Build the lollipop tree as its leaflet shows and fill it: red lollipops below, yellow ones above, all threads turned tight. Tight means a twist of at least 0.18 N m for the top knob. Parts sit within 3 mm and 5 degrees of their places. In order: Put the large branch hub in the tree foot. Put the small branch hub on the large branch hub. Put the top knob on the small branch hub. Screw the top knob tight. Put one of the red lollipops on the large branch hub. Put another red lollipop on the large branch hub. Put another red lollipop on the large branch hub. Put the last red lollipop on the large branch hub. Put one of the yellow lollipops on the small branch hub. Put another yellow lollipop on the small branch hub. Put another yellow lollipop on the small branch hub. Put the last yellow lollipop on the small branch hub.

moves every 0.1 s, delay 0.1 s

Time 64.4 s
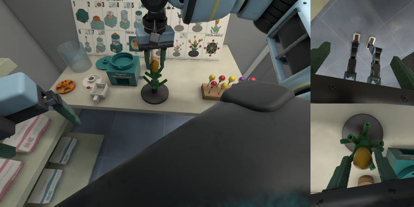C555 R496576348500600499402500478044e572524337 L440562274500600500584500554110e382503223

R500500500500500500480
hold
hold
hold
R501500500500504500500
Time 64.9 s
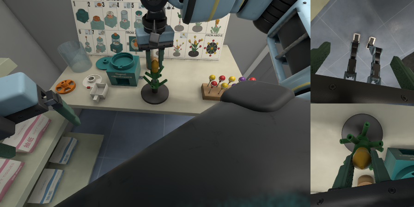C555 R496576348500600499402500478031e572524338 L440562274500600500584500554110e382503223

R501501500500523500500
R501501500500543499504e501497499
R501501500500554499500
R501502500500555498500e499495499
R500502500500555498500
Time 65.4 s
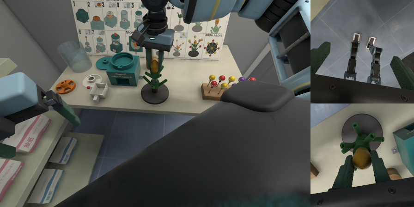C555 R496576348499600500413500550031e573523337 L440562273500600500584500554110e382503223

R500503500500555498500
R500503500500555498500e498494499
R500503500499555498500
R500503500499555498500
R500503500499555498500e497494499
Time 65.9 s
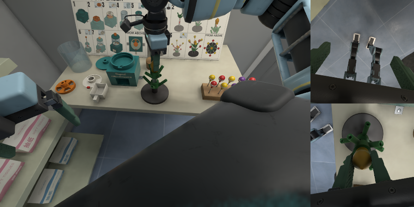C555 R496576348500600500497500600031e572521337 L440562274500600500584500554110e382503223

R500503501499555498500
R499503501499555498500
R499503501500555499500e498495499
R499503501500555499500
R500503501500555499500e499493498
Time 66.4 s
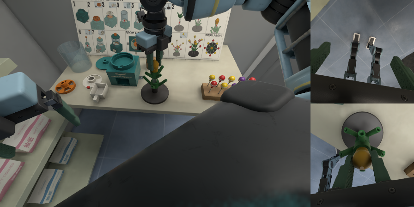C555 R496576348500600499584500554031e572518336 L440562274500600500584500554110e382503223

R500503501500555498500
R500503501500556498500
R500503501500552498500e497495499
R500503501500533499500
hold
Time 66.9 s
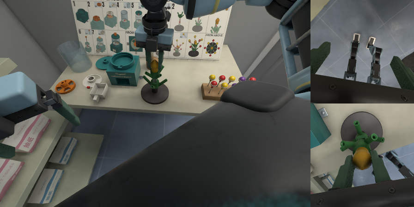C555 R496576348500600499595500469031e572515335 L440562274500600500584500554110e382503223

R501503501500502499500
hold
R500503501500504499500
R500503501500521498500
R500503501500540498500e496495499
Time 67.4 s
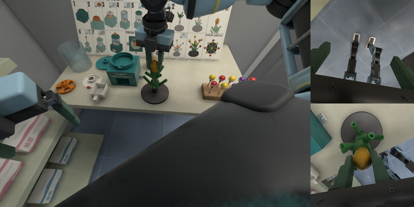C555 R496576348500600499589500455031e571514335 L440562273500600500584500554110e382503223

R500503501500549498500
R501503501500547498500
R501503501500530498500e498496499
R500503500500512499500
hold
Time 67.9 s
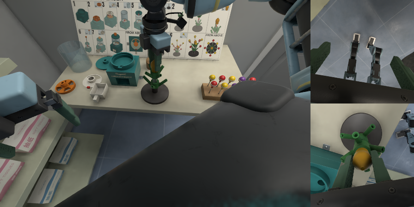C555 R496576348500600499547499412031e571512334 L440562274500600500584500554110e382503223

hold
R500503500499501499513
hold
hold
hold
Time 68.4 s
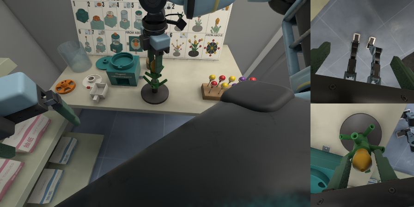C555 R496577348501600498546498411044e571512334 L440562273500600500584500554110e382503223

R500497500
R500483500
R503470501
R516470504501499501500e516489492
R531478508501498500500
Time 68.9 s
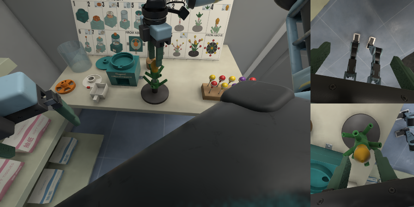C555 R499567349500600499546499411044e574509332 L440562274500600500584500554110e382503223

R545491508500497500500
R553503506500496500497
R556510504500496500500
R555512502500496500500e547531485
R555513501500496500500e544533482
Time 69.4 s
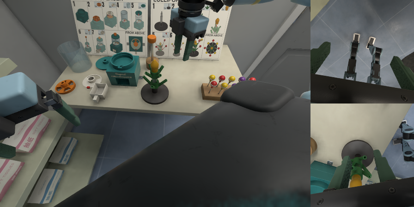C555 R526568351500600499552500415041e598519326 L440562273500600500584500554110e382503223

R556514501500496499500
R556514500500497499500
R555514500500497500500
R554514499500496500500
R552515499500496499500
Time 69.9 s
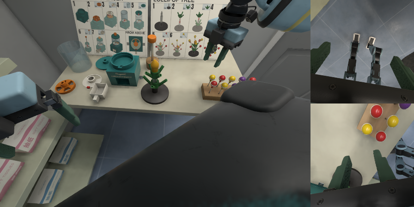C555 R556575351499600499558500419041e620536310 L440562273500600500584500554110e382503223

R541518500500497499500
R528520500
R514514500
hold
hold
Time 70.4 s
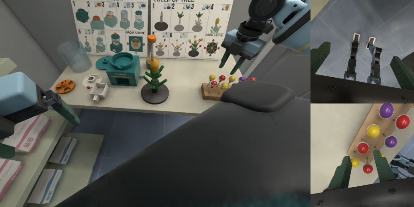C555 R569582351500600499561499420041e626544302 L440562273500600500584500554110e382503223

hold
R501515500501500500497
R502529500
R502532500
R500526500
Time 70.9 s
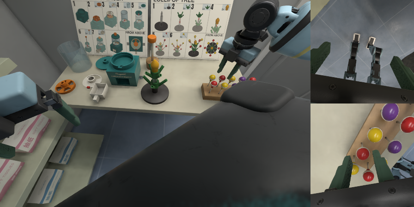C555 R570592351500600500561500421038e627545300 L440562273500600500584500554110e382503223

R499515500
R500505500
hold
R500500500500500501483
hold
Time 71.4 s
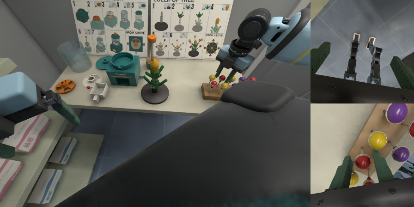C555 R569596350500600500561500421034e627546299 L440562273500600500584500554110e382503223

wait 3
R500500500500500500495
hold
hold
R500484500
R500467500
R498456499500500499500
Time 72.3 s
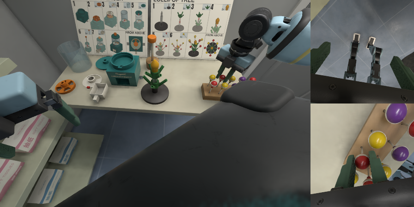C555 R569591351499600500561501421025e627545300 L440562273500600500584500554110e382503223

R496451497501499499500
R489449495503498498500
R481452492504496497500
R469461487506494495500
R459472483509493494500
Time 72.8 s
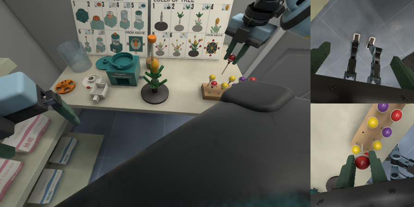C555 R563565348502600506564503423025e622537308 L440562273500600500584500554110e382503223

R453484481510491494500
R451493481511491494500
R450498481511491494500e464469527
R449499480511491495500e457466526
R448499480511490495500e448463524
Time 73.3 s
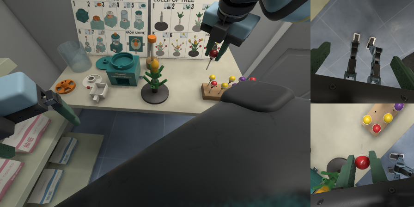C555 R537559338512596527576508436025e603521323 L440562273500600500584500554110e382503223

R448500479511490494500
R448498480511491494500
R448499480511491494500
R448502480511491494500e425474506
R449507479511490495500e426474496
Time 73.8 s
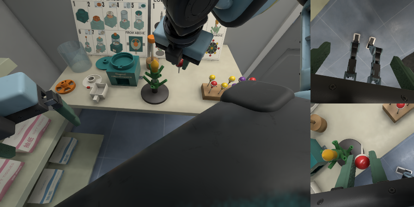C555 R509559327516586548587510452025e566504332 L440562274500600500584500554110e382503223

R454517481510491495500e430482492
R462528485508493496500e437488488
R478533497504496498500e460499493
R493530507502498499500e485508502
R500519508
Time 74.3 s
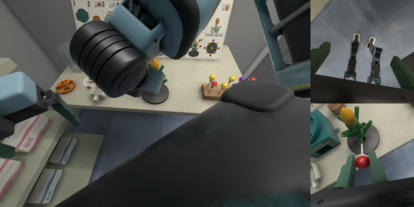C555 R490571321516577562593509464025e540500329 L440562274500600500584500554110e382503223

hold
hold
R500499500
R501500501
R501504504498499501500
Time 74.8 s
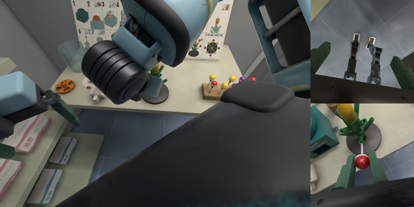C555 R490574322516577562593509465025e539501329 L440561273500600500584500554110e382503223

R500507507497499502500
R501508509
R502509509
R502512509
R501512509
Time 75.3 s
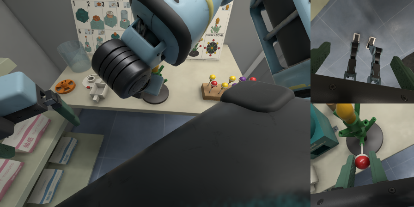C555 R491578326514578560593510465025e543505332 L440562273500600500584500554110e382503223

R501508506
hold
hold
R500499500
R500499500500500500512
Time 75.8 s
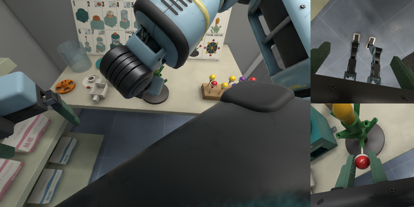C555 R491580328514578560593510465025e543506332 L440561273500600500584500554110e382503223

hold
R500500500
hold
R500498499
R499488491
R500477484499500500503
